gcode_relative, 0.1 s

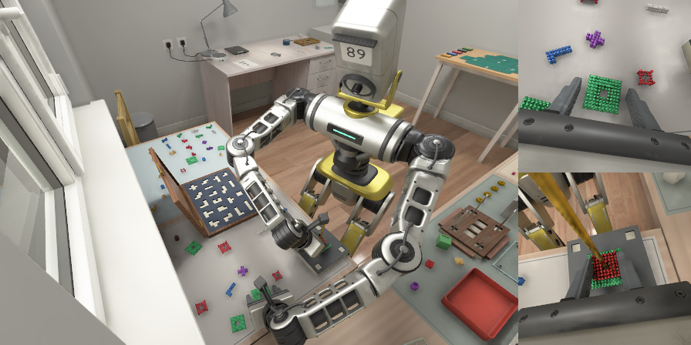R 289 82 56, -69 14 -71, 20 98 0, 37. L 527 56 16, -31 -63 -71, -90 44 0, 68. Base. Camera 763 273 759, -54 -52 -66, -69 72 0

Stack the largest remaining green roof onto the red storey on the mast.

T1 G91 G1 X0.0 Y0.0 Z0.0 A0.0 B0.0 C0.0 S50.1
T2 G91 G1 X0.0 Y0.0 Z0.0 A0.0 B0.0 C0.0 S45.0
